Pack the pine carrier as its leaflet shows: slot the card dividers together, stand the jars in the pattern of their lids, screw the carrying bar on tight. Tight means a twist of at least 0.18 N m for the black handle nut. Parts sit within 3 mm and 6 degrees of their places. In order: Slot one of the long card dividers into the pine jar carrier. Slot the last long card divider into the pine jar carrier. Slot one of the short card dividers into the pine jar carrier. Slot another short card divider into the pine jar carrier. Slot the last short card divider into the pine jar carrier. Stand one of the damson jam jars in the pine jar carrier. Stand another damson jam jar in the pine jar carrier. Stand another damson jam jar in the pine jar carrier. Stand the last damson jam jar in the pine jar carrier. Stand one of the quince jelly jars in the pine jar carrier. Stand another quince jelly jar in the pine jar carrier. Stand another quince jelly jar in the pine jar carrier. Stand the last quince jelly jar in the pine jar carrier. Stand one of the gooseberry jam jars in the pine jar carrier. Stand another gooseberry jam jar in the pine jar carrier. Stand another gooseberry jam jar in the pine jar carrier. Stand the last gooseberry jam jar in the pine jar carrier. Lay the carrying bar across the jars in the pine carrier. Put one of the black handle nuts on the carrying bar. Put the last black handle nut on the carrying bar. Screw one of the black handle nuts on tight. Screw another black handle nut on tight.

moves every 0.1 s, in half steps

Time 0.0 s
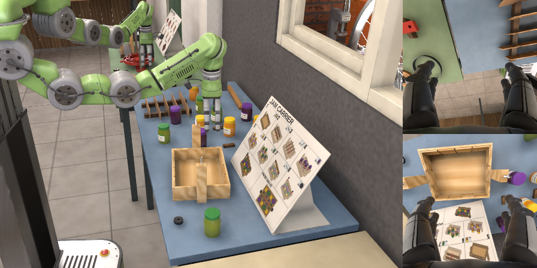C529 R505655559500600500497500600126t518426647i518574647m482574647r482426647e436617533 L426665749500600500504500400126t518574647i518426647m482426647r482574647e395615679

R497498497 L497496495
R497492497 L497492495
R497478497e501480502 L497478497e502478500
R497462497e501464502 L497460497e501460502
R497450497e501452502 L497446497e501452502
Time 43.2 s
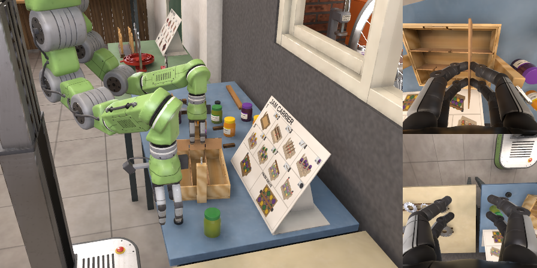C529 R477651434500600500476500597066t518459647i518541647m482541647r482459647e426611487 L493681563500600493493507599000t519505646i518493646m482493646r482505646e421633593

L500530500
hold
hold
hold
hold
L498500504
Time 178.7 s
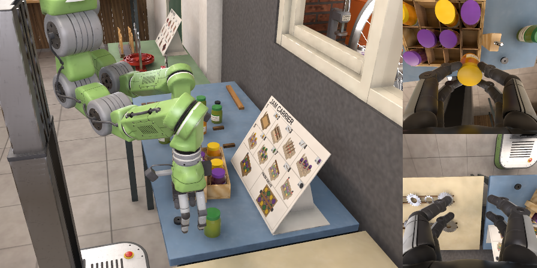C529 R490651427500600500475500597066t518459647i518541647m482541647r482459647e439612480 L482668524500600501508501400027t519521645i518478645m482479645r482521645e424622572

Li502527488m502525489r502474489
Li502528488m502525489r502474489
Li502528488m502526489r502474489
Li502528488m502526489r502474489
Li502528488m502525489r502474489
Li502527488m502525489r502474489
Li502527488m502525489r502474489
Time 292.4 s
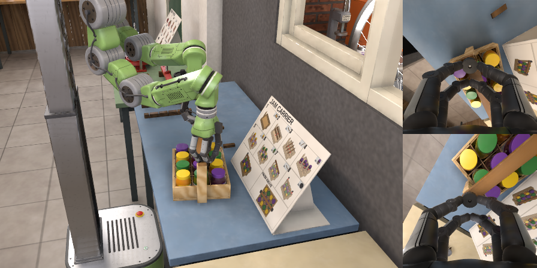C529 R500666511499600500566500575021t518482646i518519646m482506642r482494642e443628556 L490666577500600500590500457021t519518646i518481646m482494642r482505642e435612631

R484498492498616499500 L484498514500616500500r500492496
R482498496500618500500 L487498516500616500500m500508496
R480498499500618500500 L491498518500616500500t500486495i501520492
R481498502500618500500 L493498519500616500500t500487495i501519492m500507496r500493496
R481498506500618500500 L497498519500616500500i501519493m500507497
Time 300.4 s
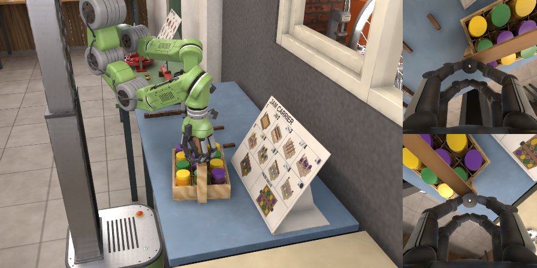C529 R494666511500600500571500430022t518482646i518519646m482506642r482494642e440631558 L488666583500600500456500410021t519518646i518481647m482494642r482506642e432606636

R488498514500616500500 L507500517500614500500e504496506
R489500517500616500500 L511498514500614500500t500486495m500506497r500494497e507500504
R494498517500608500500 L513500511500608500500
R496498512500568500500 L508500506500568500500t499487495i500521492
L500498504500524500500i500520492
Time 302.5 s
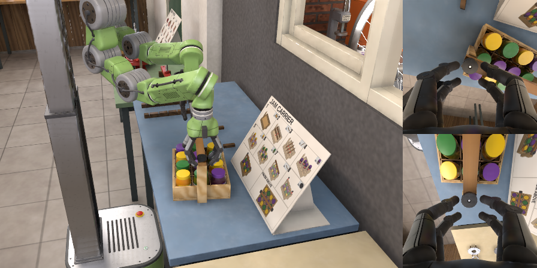C529 R498666510500600500597500524037t519473647i518527646m482526646r482475646e441622558 L488666579500600500554500416038t518527647i518473646m482475647r482526647e433612633

R513498509500384500500r500499500 L510498489500384500500
R512498513501384498500 L513498493500384500500
R507498517501384498500 L515498496500384500500
R504498518498384499500 L515498501501384498500
R499498520498386499500 L515498505501386498500
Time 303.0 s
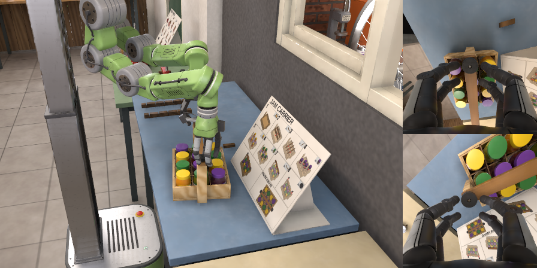C529 R502666513500600500524500597037t519474647i518526646m482526646r482474646e441618559 L493666577499600500600501508038t518527647i518473646m482474646r482526646e437613630

R495496520500386500500 L513498509498386499500
R493498519500384500500 L510498512498384499500
R489498517500384500500e491496509 L509498513500384500500
R486498515500384500500e491508509 L508498515500386500500e506506505
R485498513500384500500e490512506 L504498518500386500500e504498502
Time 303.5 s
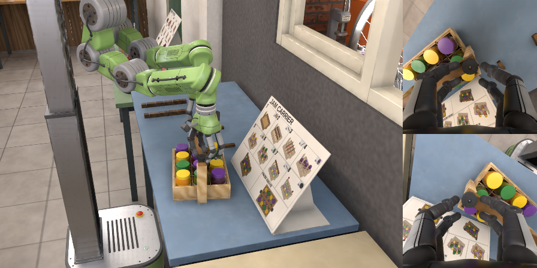C529 R500666517500600500426500567037t519474647i518526646m482526646r482474646e438616562 L496666580500600500541500591038t518527647i518473646m482474646r482526646e439616631

R482498509500384500500e490506506 L500496518500384500500e501510507
R479500505500384500500e488506505 L495500520500384500500e500512504
R479498501500384500500 L493498519501384498500
R480496499500384500500e493506501 L489498517500386500500e496504503
R480500495500384500500 L484502514500386500500
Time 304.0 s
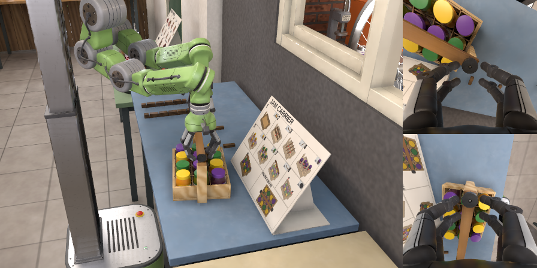C529 R496666518500600500406500466037t519474647i518526646m482526646r482474646e435618564 L496666584500600500439500579038t518527647i518473646m482474646r482526646e438619634

R484498492500392500500 L486498511500392500500
R489498495500434500500 L489498508500432500500
R496498500500476500500 L494498504500476500500
hold
hold
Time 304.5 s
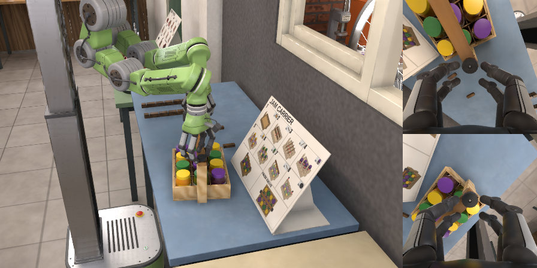C529 R494666517500600500436500424037t519474647i518526646m482526646r482474646e434616564 L494666586500600500408500538038t518527647i518473646m482474646r482526646e437622635

R497498501500502500500t500503500i500498500m500498500r500502500 L497498501500502500500t500497500i500502500m500502500r500498500
R497496501500504500500t500508500i500492500m500493500r500508500 Lt500491500i500507500m500508500r500492500
Rt500512500i500488500m500489500r500512500 L499498502500504500500t500488500i500511500m500511500r500488500
R496498503500502500500t500510500i500489500m500489500r500511500 Lt500490500i500511500m500511500r500489500
R498498504500504500500t500507497i500490496m500492497r500509497 L499498502500504500500t500500499i500501500m500505500r500495500
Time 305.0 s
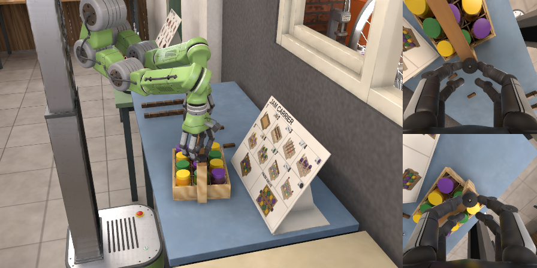C529 R494666517500600500434500425024t519481648i518521648m482517646r482484647e434616564 L494666586500600500409500541023t518519648i518480647m482483647r482516647e437621635

Rt500517492i500476488m500481490r500520490 Lt500496499i500502500m500501500r500499500
R497500501500504500500t499524487i500465480m500473484r500528483 L499500502500504500500t500487495i500516494m500512495r500487495
R499498502498510499500t499524487i500464480m500477486 L499498502500510500500t500477490i500529487m500525487r500475487
R502498505498542499500t500525487i500464480m500480489 L503498499499542497500t500471486i500536480m500531481r500469481
R507498508500576500500 L507498495499576497500t500474487i500534482m500521487r500479487
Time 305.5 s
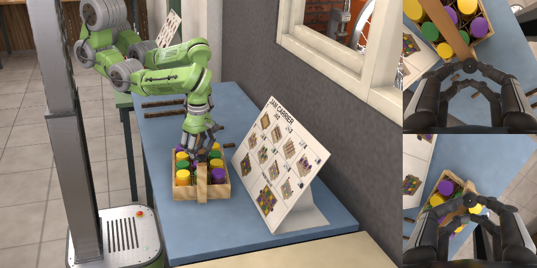C529 R494666517500600500423500436021t518482646i518519646m482506640r482495641e434617564 L495666585500600500416500554021t519518647i518481646m482495642r482505642e437621634

R510496507500598500500r500519488 L507498490500596500500t500475489i500532484m500519490r500481489
R513496506500606500500 L508498488500606500500t500476489m500518490r500482490
R514498503500610500500 L504498487500610500500t500477489i500531484
R513498500500610500500 L501498485500608500500t499477490i500531485m500517491r500483491
R513496497498608499500 L496498485500608500500
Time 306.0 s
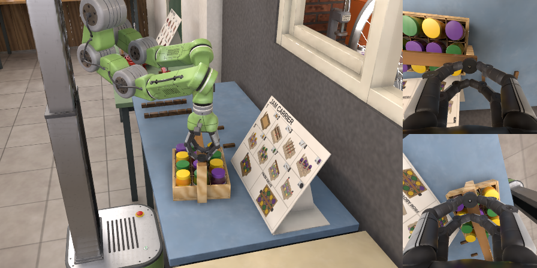C529 R499666518500600500404500527021t519482646i518519646m482505641r482495641e438622562 L497666582500600500496500600020t519518647i518481646m482494642r482505642e439616632

R512496495498608499500 L494498486498608499500
R509498491500610500500 L489498486498608499500t500478490i500530486m500516491
R508496488500610500500 L487498487500608500500i500529486r500484491
R504496487500610500500e514508485 L485498490500608500500m500516492
R502496487500610500500e510498489 L482498491500608500500e496492498
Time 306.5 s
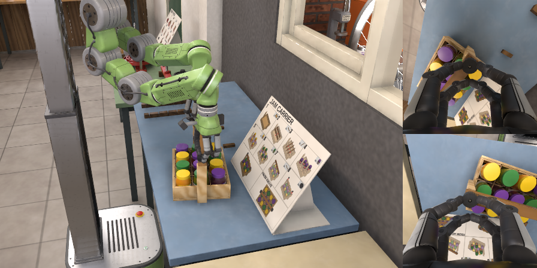C529 R502666515499600500473500596021t519483646i518519646m482505641r482495641e442626559 L495666578500600500583500556021t519518647i518481646m482494642r482505642e438612630

R498496486498608499500 L480498495500608500500
R496498487498608499500 L480498499500610500500
R491496487500610500500 L479498503499610502500
R488498487500610500500 L479498505499608502500
R487498491500608500500 L482498509500608500500
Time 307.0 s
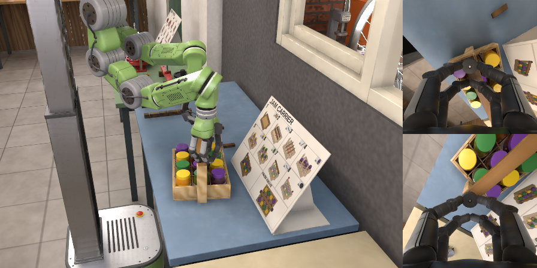C529 R500666511500600500568500574021t519482646i518519646m482505641r482495641e443629556 L491666577500600500591500459021t519518647i518481646m482494642r482505642e435611631

R485496495500610500500 L482498513500608500500
R482498496500610500500 L486498515500608500500
R483498498500610500500 L489498517500608500500
R481496502500610500500 L493498519500608500500
R482496504498602499500 L496498518500602500500
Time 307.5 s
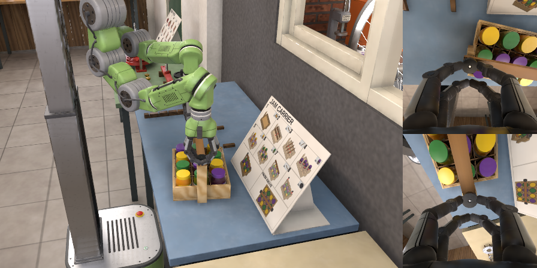C529 R496666510500600500598500481020t518482646i518519645m482505641r482495641e442631556 L488666581500600500514500401021t519518647i518481646m482494642r482505642e432609635

R489498504498564499500 L496498513500564500500
R494498504500524500500 L496498507500524500500
hold
R499498502
R497496501500506500500 L498498504501506498500
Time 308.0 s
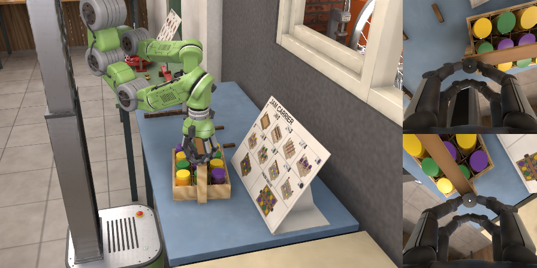C529 R495666510500600500589500454020t518482646i518518645m482505641r482495641e441631557 L488666582499600500485500401020t520518647i518481646m482494642r482505642e432608636

R496496504500528500500 L500498509501544498500
R492498507500550500500 L502498514500578500500t498479491i501529487m500515492r500485492
R491498509500562500500 L501498512500562500500i501529487
R492498507500562500500 Li502529487
R493498505500540500500t501525487i499465481 Li502529487
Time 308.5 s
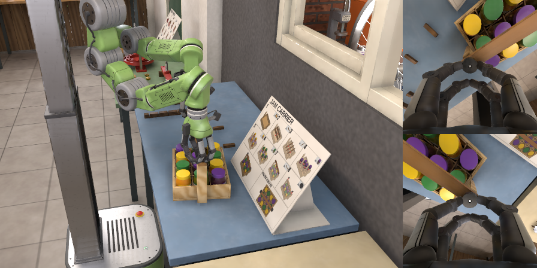C529 R494666511499600500563501423020t517482646i518518645m482505641r482495641e439631558 L488666584500600500448500415021t520518647i518481646m482494642r482505642e432607637

Ri499465481 Li502529487
Ri498465481 Li502528487
Ri498465481 Li502528487
Rt502520491i499473487m500485492r500515492 Lt499484494i502522491m500511494r500489494
R497496501t501507498i499490497m500495498r500505498 Lt500494498i501508497m500504498r500496498
Rt500499500i500500501m500501500r500499500 L499496502t500501500i500499500m500499500r500501500
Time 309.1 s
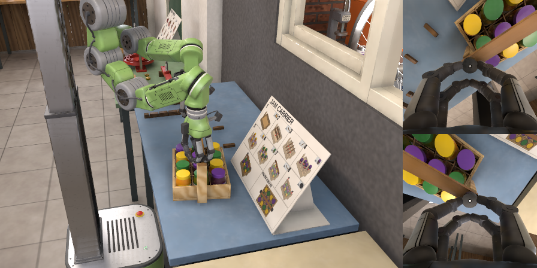C529 R494666511499600500559501419022t517481646i518519646m482506641r482494641e439631558 L488666584500600500448500414022t520519647i518480647m482494643r482506643e432607637

R497496501t500499500i500501500 Li500499500m500499500r500501500
Rt500498500i500501500m500501500r500499500 Lt499501500i500498500m500498500r500501500
Ri500502500m500502500r500498500 Lt500502500i500498500m500498500r500502500
Rt500495499i500505499m500508501r500492501 Lt499505499i500495500m500492501r500508501
Rt501487500i500512500m500518504r500481504 Lt499510499i500490500m500483503r500518503
Rt501483500i500516500m500525504r500475504 Lt499514499i500486500m500478503r500523503
